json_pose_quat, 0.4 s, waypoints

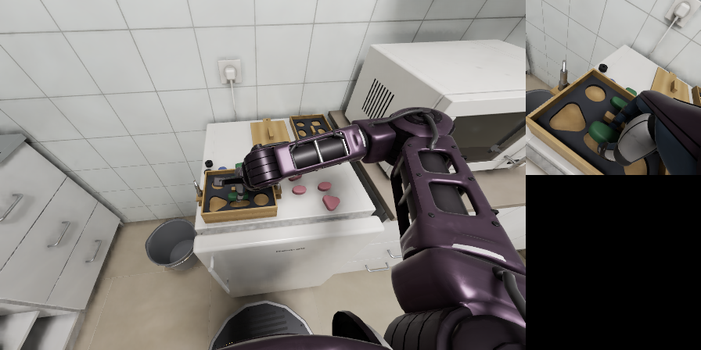R 429 2 80, -13 25 -96, 99 2 -12, 9, tips 13 24 104, 13 53 106, 5 38 53, -9 35 47, -18 35 43. Base. Camera 127 -15 513, 63 -11 -77, -17 -99 0
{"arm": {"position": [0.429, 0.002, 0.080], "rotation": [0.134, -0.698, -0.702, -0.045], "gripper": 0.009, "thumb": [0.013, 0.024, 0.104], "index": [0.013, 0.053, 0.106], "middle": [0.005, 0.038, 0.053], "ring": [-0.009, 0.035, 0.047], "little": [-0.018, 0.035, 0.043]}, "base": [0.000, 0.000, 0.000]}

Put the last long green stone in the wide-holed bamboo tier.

{"arm": {"position": [0.428, 0.001, 0.055], "rotation": [0.130, -0.704, -0.696, -0.047], "gripper": 0.013, "thumb": [0.013, 0.020, 0.104], "index": [0.013, 0.057, 0.106], "middle": [0.005, 0.037, 0.053]}}
